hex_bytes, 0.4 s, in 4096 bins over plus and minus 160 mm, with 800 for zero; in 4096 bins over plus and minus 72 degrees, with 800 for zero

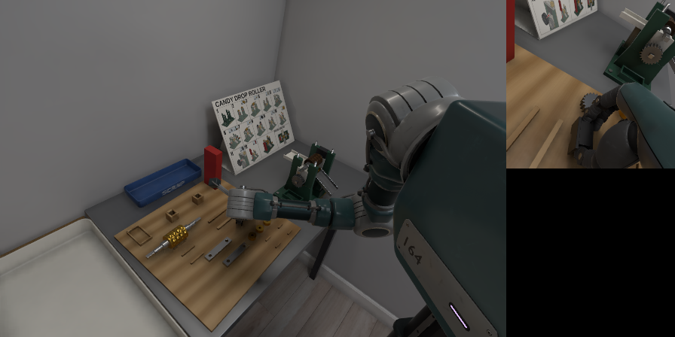R 42 661 617, -14 97 18, 57 -7 82, 26, tips 15 23 124, 24 63 126, 6 65 123, -10 43 56, -22 42 51. Base. Camera 703, 6 60 80, 99 -11 0

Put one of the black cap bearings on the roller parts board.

7D97FD8657E37D4813DE27FD79082880482D813800830810800800800800800800800800800
